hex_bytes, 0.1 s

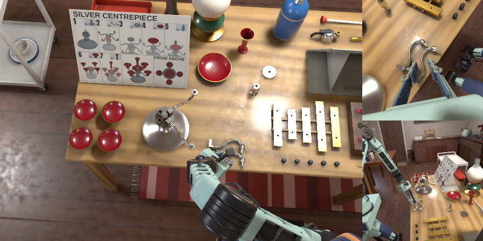R 159 1341 354, 38 85 36, 71 -2 -70, 34. Base. Camera 1381, 0 94 35, 100 -1 0

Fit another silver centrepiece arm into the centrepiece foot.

7E87FE856800800800C10800800800
